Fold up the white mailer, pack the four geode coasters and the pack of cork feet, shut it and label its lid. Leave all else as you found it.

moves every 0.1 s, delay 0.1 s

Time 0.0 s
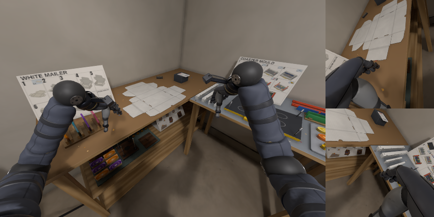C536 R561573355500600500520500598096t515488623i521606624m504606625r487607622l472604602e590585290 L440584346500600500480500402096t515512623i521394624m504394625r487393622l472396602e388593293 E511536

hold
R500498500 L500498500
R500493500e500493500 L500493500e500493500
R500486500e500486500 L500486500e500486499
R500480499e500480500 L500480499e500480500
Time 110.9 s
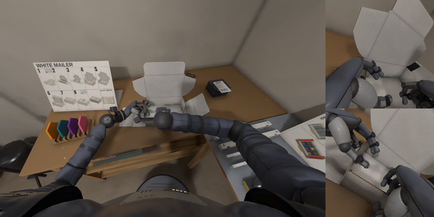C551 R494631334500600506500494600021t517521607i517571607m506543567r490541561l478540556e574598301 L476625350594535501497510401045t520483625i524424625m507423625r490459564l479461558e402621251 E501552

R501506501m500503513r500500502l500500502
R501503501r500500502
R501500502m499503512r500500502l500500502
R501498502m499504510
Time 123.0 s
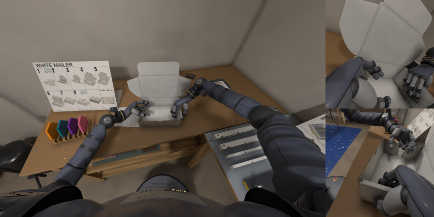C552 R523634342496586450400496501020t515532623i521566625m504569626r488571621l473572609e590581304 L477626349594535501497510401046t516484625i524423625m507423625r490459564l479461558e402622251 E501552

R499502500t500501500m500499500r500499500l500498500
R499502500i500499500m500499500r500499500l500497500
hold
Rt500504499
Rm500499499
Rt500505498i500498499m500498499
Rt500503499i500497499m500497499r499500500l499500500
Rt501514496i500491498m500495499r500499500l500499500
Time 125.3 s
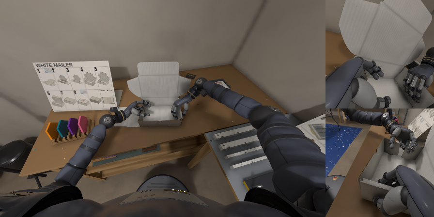C552 R524634342496587450400496501014t516535623i521562625m504565625r487567621l472566609e590581304 L477626349594535501497510401046t516484625i524423625m507422625r490459564l479461558e403622251 E501552

R499502500t500501500i500500501m500501500
Ri500499500m500499500
Rt500503499m500499500r500499500
Ri500499499
Rt500504499m500499499l500499500
Ri500498500m500498499
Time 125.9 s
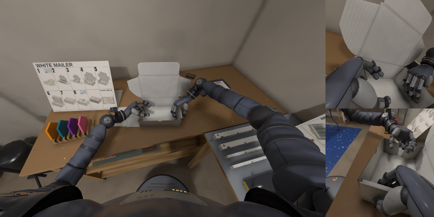C552 R523635342496587450400496502018t516532623i521564625m504566625r487568621l472567609e590581304 L477626349594535501497510401046t516484625i524423625m507422625r490459564l479461558e403622251 E501552

Rt500502500l500495500
Rt501512497i500493498m500496499l500499500
Rt502523491i499487495m500493498r500497499l500498500
R501500500t503529487i499485494m500492497r500496499l501498500
Rt503527488
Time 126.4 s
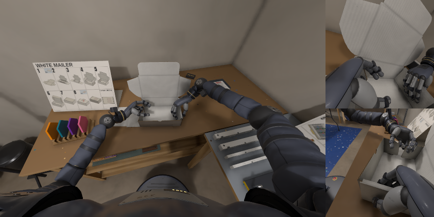C552 R523635342496587450400496501013t516535623i521561624m504563624r487566621l472565609e590581304 L476626349594535501497510401046t516484625i524423625m507422625r490459564l479461558e402622251 E501552

R500498501i500486495l500498500
Rt503525489m501494498r500498500 Lr500500501
R500498502t503525489i500486495l500498499
Rt503526489l500498499
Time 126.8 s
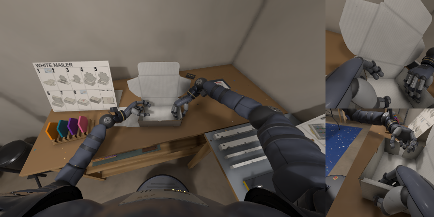C552 R524635342497587450400496501009t516537622i521560624m504562624r487564621l472563609e590581304 L476626349594535501497510401046t516484625i524423625m507422625r490459564l479461558e402622251 E501552

Rm500494498r500498500
R500499501
R501499501 Lt499501500
Rt502525488i499486495r501497499l501499500 Ll500500501
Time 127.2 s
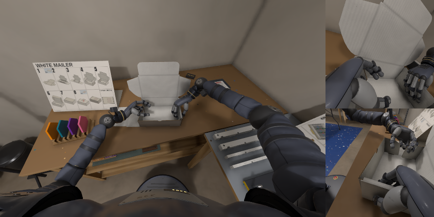C552 R524634342497587451400496500008t516537623i522560624m504561624r487562621l472562609e590581304 L476626349594535501497510401046t516484625i524423625m507422625r490459565l479461558e402621251 E501552

hold
hold
R500501501t501513495i499493497m500497499r500499500
R499502501t500499500i500500499m500501500r499500500l499500500
R499502501t500499500i500502500m500502500r500502500l500502500
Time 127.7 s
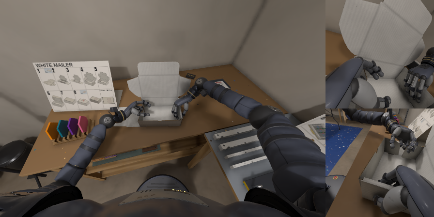C552 R524635342497587451400496501011t516535623i521560624m504562625r488562621l472562609e590581304 L477626349594535501497510401046t516484625i524423625m507423625r490459565l479461559e402621251 E501552

R499501500t500499500i500502500m500502500r500502500l500503500
hold
Rt500502499 Ll500500499
Lt499500500
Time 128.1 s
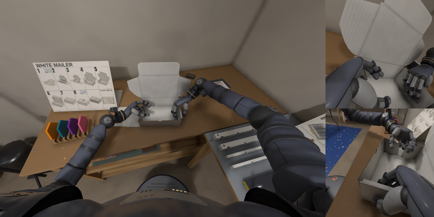C552 R524635342496587450400496502016t516533623i521563625m504564625r488565621l472565609e590581304 L477626349594535501497510401046t516484625i524423625m507422625r490459565l479461558e403622251 E501552

Rt501503499
Rt499497501i500499501m500501501r500501500l500496500
Ri500498501l500495500
Ri500497501l501500500
Ri500495500l501501500
R501500501t500501500i500498500m500499500l500499500 Lt499501500
Rt501513496i499493497m500496498r500499500l500499500
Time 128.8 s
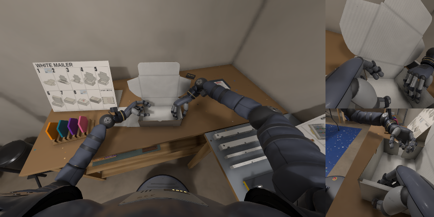C552 R523635342496587450400496502018t515530624i522561626m504565626r488566621l473564609e590581304 L477626349594535501497510401046t516484625i524423625m507423625r490459565l479461558e403622251 E501552

R501499500t502524491i499487494m500493497r500498499l500499500 Ll500500501
Rt503529487i499483492m500492496r500497499l500498500
R500498501i499485494m500494498r500497499
R500498502t503525489
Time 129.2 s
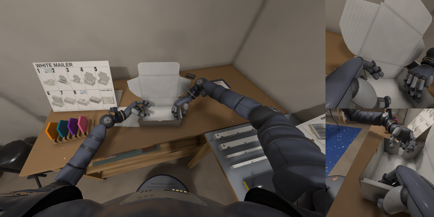C552 R524635342496587450400496501005t515537622i521556624m504559623r488564621l472563609e590581303 L476626349594535501497510401047t516484625i524423625m507422625r490459565l478461559e402622251 E501552

Ri499487495l500498500
R500499501t503525489i499485495m500496499r500499500
Rt503526488i499485494l501498500
Ri499484493m500495498l501498500
Rt503527488m501494498r500499500
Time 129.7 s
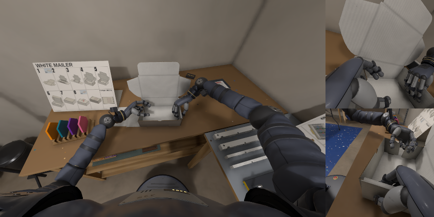C552 R524634342496587450400496501004t515538623i521556625m504558623r488562620l472559609e590581304 L476626349594535501497510401047t516484625i524423625m507422625r490459565l478461559e402622251 E501552

Rl500498499
Ri498484494
hold
hold
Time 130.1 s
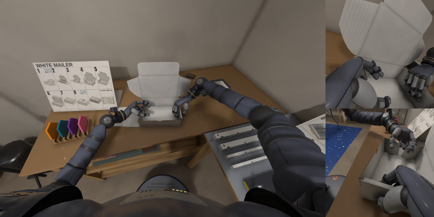C552 R524634342496587450400496501004t515538623i520556625m505557624r488561620l472558609e590581304 L476626349594535501497510401047t516484625i524423625m507423625r490459565l478461559e402622251 E501552

R500506501e499499501
R500511501
R500514500 Ll501500499
R500517500
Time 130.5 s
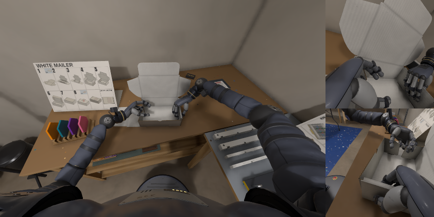C551 R524635343496587451400495501004t516538623i519556625m505557623r488561620l472558608e590580305 L476626350594535501497510401047t515484625i524423625m507422625r490459565l479461559e403622251 E501552

R500518500 Lt499500500
L500504502t500499500r500500499
hold
R500516499
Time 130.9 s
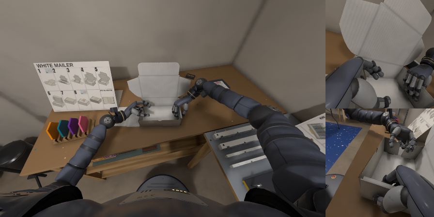C551 R524636344496588453400495500003t517538623i519556625m505557623r488561620l472558608e590581305 L476626350594535501497510401046t515484625i524423625m507422625r490459564l479461558e403622252 E501552

hold
Rt501522491i501488495m500497499r500499500 Lt499501500
R500516499t500508498i501496499m500499500r500499500
Rt500499500i499501500m500501500r500501500l500501500
R500517498t499498500i499502500m500502500r500503500l500503500 Lr500500501
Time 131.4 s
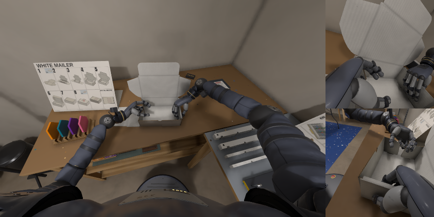C551 R524636344496588454400495500005t519536624i520556625m505557624r488560620l472557608e590581305 L476626350594535501497510401046t515484625i524423625m507422625r490459564l479461558e403622251 E501552

R502517498t499500499i499503500m500503500r500502500
Rm500501500r500499500 Ll500500501
Rm500499500r500496500
R504511497t499504499r500497500 L501504503
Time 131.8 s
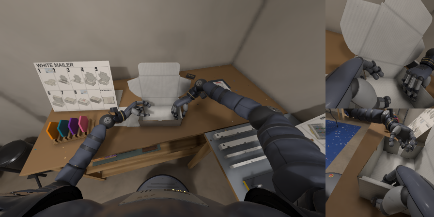C551 R523637344495589456400495500012t518532624i519558625m505559623r488561620l472560608e591581304 L477626349594535501497510401046t515484625i524423625m507422625r490459565l479461558e403622251 E501552

R504507497
R503504498t499504499
R503502498t500504499
R502507498t500504499
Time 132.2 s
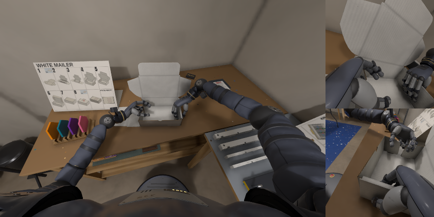C552 R524636343496589454400496500010t517533624i519558625m505557623r488559620l472560608e591581304 L477626349594535501497510401047t515485625i524423625m507423625r490459565l479461559e403622251 E501552

R502513499t501504499
R502517499t501505499
R503519498t500505498
R504519498
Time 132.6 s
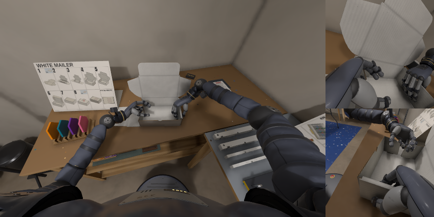C551 R523637344496589454400495500010t518533624i519558625m505557623r488559620l472560608e590581305 L477626350594535501497510401047t515485625i524423625m507423625r490459565l479461559e403622251 E501552

R504517497t499506498
R503511497492501499500
R503503497t499507498
R503497498t499507498
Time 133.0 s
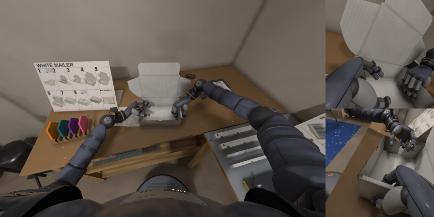C551 R524637344496590456400496500010t518533623i519558625m505557623r488559620l472560608e590581304 L477626350594535501497510401047t515484625i524423625m507423625r490459565l479461559e403622251 E501552

R502494498
R501495499
Rt501505499
R500499500
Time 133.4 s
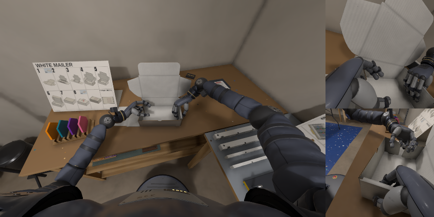C552 R524635342496587451400496501008t516536623i519559625m505559624r488559620l472560608e590581304 L476626349594535501497510401047t515485625i524423625m507423625r490459565l479461559e402622251 E501552

hold
Rt499498501i502496500m499502501r500499501l500498501
Rt499496501i502495500m499503501r500498501l500497501
Rt499501500i502499499m499501500r500496501
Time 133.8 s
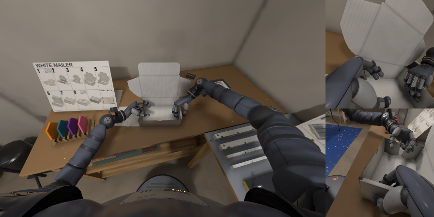C552 R524634342496586450400496501010t516534624i520558626m504560625r488558621l472559609e590581304 L477626349594535501497510401047t515485625i524423625m507423625r490459565l479461559e403622251 E501552

Rt500506499i500497498m500499500
Rt500510497i500496497m500497499r500499500l500499500
Rr500498499
Ri500495499r500497499l500498500
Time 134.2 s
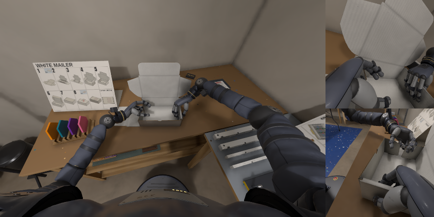C552 R524635342496586450400496501007t515536623i521557624m504559624r487557622l472557609e590581304 L477626349594535501497510401047t515485625i524423625m507423625r490459565l479461559e402622251 E501552

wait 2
Rt501508498m500499500l501499499
hold
Rl501499500
Rt501509497i500495498m500499500
Rl500499500
Rm500498500l500498499
L500502500t500501500i500499500m499499500
Rr501497499 L500501500t500505500i500494501m499495501
Rl500499500 L500497501t500509499i500489500m499490500r500501501l500500501
L500491501t500510500i500489500m499490500
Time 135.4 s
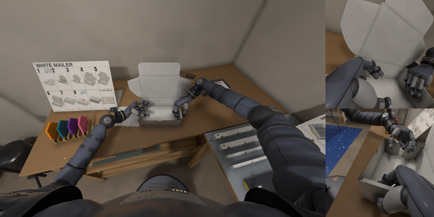C552 R524635342496586450400496501006t516536624i521556625m504557625r488556622l472556609e590581304 L477626349594535500497510401057t515489625i524417626m507418626r490460565l479461559e402621251 E501552

L491481499498498500500m500492500
L473472496495496502500t500503500m500497500
R502500500 L463468494490492505500
R505500500 L464469496485487508500e470479498
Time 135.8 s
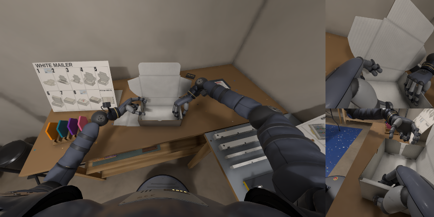C552 R524635342496586450400496501006t516536624i521556625m504557625r488556622l472556609e590581303 L469617348593537503501504400070t515496624i524411626m506411625r490460566l479461560e396618250 E501552

R508500500 L468472498484486509500
R511501500e507496498 L472477500488489510500
R512501500 L476483501495497511500
R510500500 L481490503502508511500
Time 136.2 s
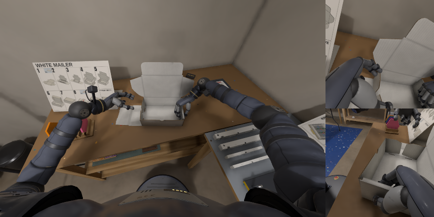C552 R528634342496586450400496501006t516536623i521557625m504557625r488556622l472556609e592580303 L455606348585551510519487403070t515496624i524411626m506411625r490460566l479461560e385609251 E501552

R507500500 L485496503508517510500
L488501504511522510500
L490502504513524511500
L491502504515524511500
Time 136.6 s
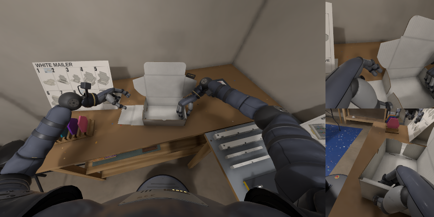C552 R530634342496586450400496501006t516536623i521557625m504557625r488556622l472556609e594579302 L449605349577564496495501400070t515496624i524411626m506411625r490460566l479461560e379601255 E501552

L491503503515525510500
Ri499495499m501498499l501499500 L491503502514525510500
L491503503514525510500
L492503503515525511500
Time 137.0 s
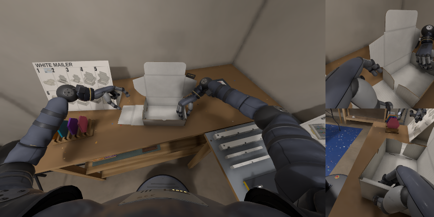C552 R530634342496586450400496501006t516536623i521557625m504557625r488556622l473556610e594579302 L444607349563576485458518411070t515496624i524411626m506411625r490460566l479461560e379599262 E501552

L492502502515525511500
L492502501514525511500
L491503502514524511500
L491503502515524510500
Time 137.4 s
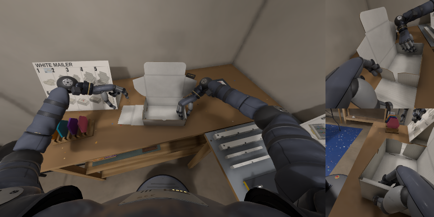C552 R530634342496586450400496501006t516536623i521557625m505557624r488556622l473556610e594579302 L440608350544588483425525438070t515496624i524411626m506411625r490460566l479461560e382597271 E501552

L492503501515525510500
L492502501514525511500
L491503501514525511500
L491503501514525511500
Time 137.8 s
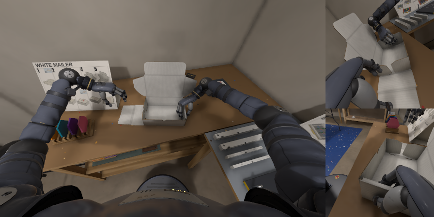C552 R530634342496586450400496501006t516536623i521557625m505557624r488556622l473556610e594579302 L436610351525597491406522476070t515496624i524411626m506411625r490460566l479461560e384593279 E501552

L493503500511520509500
L497501500506510504500
hold
hold
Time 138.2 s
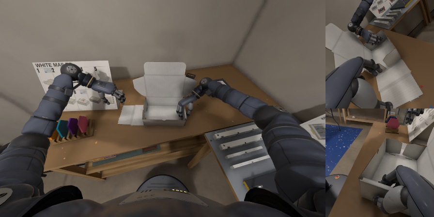C552 R530634342496586450400496501006t516536623i521557625m505557624r488556622l473555610e594579302 L433611352514599500401514501070t515496624i524411626m506411625r490460566l479461560e385591283 E501552

hold
hold
hold
R501500499 L501499498
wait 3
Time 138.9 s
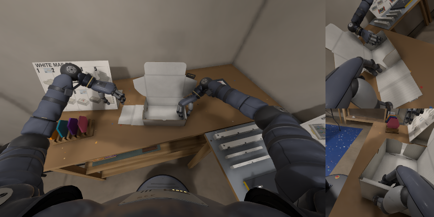C552 R531634342496586450400496501006t516536623i521557625m505557624r488556622l473555610e594579302 L433611351514599500401514500070t515496624i524411626m506411625r490460566l479461560e385591283 E501552

hold
Lt500502500i499497500m500507498
Lt500508500i496492500m499526488
Lt500513500i494489500m499538471
Lt500513499i494490499m500534460
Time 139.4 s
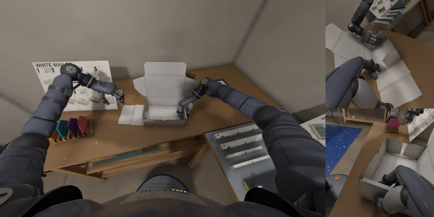C552 R531634342496586450400496501006t516536623i521557625m505557624r488556622l473555610e594579302 L433611351514599500401514500069t515504625i520402626m505438611r490460566l479461560e385591283 E501552

Lt500508498i495493498m501518467
hold
Lm500502493
Lt500501500m501500495
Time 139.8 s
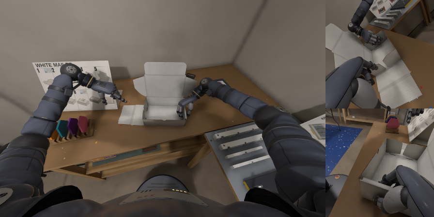C552 R531634342496586450400496501006t516536623i521557625m505557624r488556622l473555610e594579302 L433611351514599500401514500071t515511623i515395624m506456579r490460566l479461560e385591283 E501552

Rm500497498l499499500
Lm500500498
Rt500506498i500497499m500498499r500498499 Lt500491501i500504501
Rt500502500i500499500m500499500r500499500l501500500 Lt500488501i500511501
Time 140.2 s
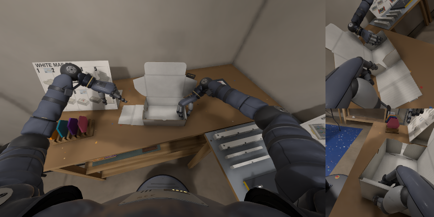C552 R531634342496586450400496501005t516536623i521557625m505557624r488556622l472555610e594579302 L433611351514599500401514500071t515512623i515395624m506456575r490460566l479461560e385591283 E501552

Rt500499500i500501500m500501501r500501500l501501500 Lt500488501i500512501
Rt500498500i500502500m500503500r500503500l500502500 L500499500t500490497i500513495
Rt500497500i500504500m500504500r500504500l500504500 Lt500489490i500513487
Rt500496500i500504500m500505500r500505500l500505500 Lt501487483i501512483
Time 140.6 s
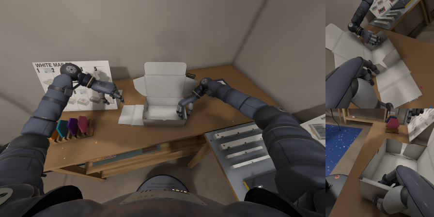C552 R531634342496586450400496501010t516534624i521559626m505559624r488558622l472557610e594579302 L433610351514599500401514500046t515495623i515413622m506456574r490460566l479461560e385591283 E501552

Rt500496500i500506500m500505501r500507500l500510500 Li501510488
Rr500506500l500509500 Lt501488492i502509495
Rt499498501m500502501 Lt499498499i500501500m500500499
Lt500491497i501506497m500500497r500499498l500500498
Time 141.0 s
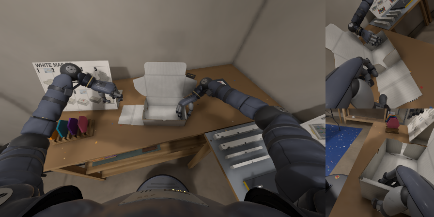C552 R531634342496586450400496501020t515529624i521565626m505564625r488566622l473568610e594579302 L433610351514599500401514500024t517480607i517427608m506456574r490460566l479461560e385591283 E501552

Rm500501500 Lt500497499i500503500m501500500r500499500l501500500
Lm500500501r500500501
Lt500502500i500501501r500500501l500500501
Lt500493498i501509497m500500498r500500498l500500498
R500500499500501500500 Lt500499499i500502499m500501500r499500500l499500500
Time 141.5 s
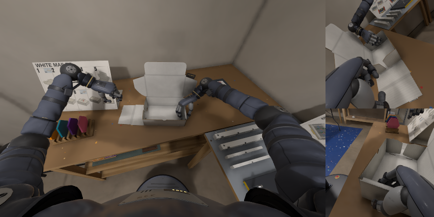C552 R531634342496586450400496501021t515529625i521565626m505565625r488566622l473568610e594579302 L433610351514599500401514500020t517478606i517430608m506456574r490460566l479461560e385591283 E501552

R500498498500503500500 Lt500500501i499497501m500500501r500500501l500500501
R501494497501505500500 Ll500500501
R501479498508504500500
R500463499516501500500 L500500499i500499500
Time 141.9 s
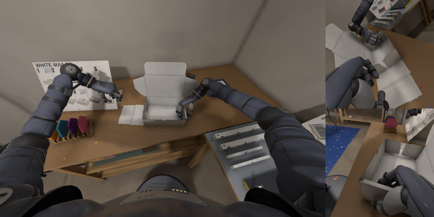C552 R531633341494587450400496505021t515529625i521565626m505565625r488566622l473568610e596579300 L433610351514599500401514500018t516476606i517430608m506457574r490460566l478461560e385591283 E501552

R499455499519500500500 L500500499
R497456499518500500500e522475491 L500502500
R489464502517500499500e512478497 L499512501500501501500
R479473506515500498500e499486505 L499523502500501502500
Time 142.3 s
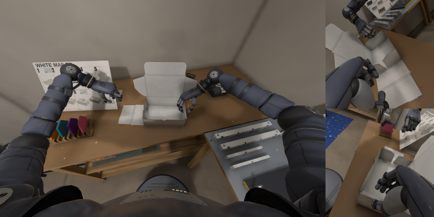C552 R530617342494596474400495505021t515529625i521565626m505565625r488566622l473568610e607570296 L433611351514599500401514500019t516476607i517429608m506456574r490460566l479461560e385591283 E501552

R465485510512499498500e485492515 L498528503
R455495512511499497500e475496521 L497527504500501501500
R456508512508500497500e472501520 L497528504500501502500
R464518510506500498500 L498528503
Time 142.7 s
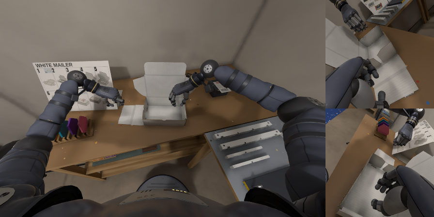C552 R517609347498600493400498504021t515529625i521565626m505565625r488566622l473568610e602566301 L432622352512599499401512502019t516476607i517429608m506456574r490460566l479461560e387594282 E501552

R478530506504500499500 L499527503501501501500
R489539502 L499526503501501502500
R497544501501500500500 L500527502500501502500
R500543500 L499526502
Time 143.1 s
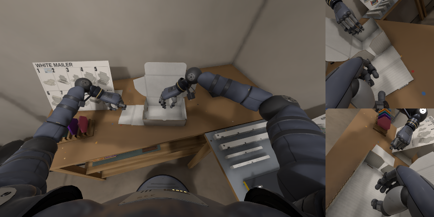C552 R506624350500600499400500504021t515529625i521565626m505565625r488566622l473568610e593574305 L431635354510600500401510503019t516476607i517429608m506456574r490460566l479461560e390597282 E501552

R500539499 L499516502
R500533500
R500522500e497508498
R501514499e499503499
